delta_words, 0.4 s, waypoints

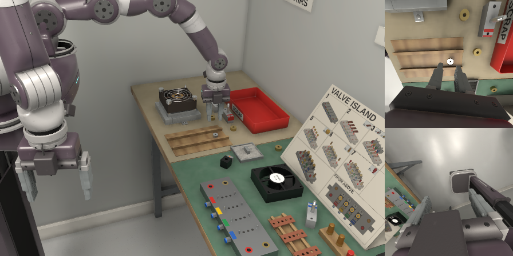R -241 500 534, 0 100 0, -100 0 -7, 94. L 96 711 1166, 1 100 0, 99 -1 13, 30. Base. Camera 799, 1 55 84, 100 -2 0

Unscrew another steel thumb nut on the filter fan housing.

R left 1 tipaway 0 L left 75 up 37 away 44 cw 25 tipleft 1 B500500500
